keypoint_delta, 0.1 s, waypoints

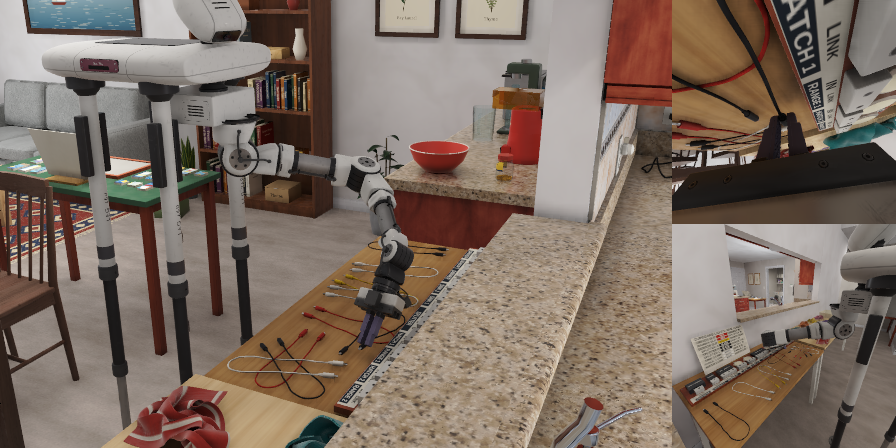R 64 803 1443, -37 75 -55, 79 -5 -61, 11. Base. Camera 1564, 0 33 94, 100 1 0

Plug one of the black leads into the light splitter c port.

R497426506584548548553540551 B500500500
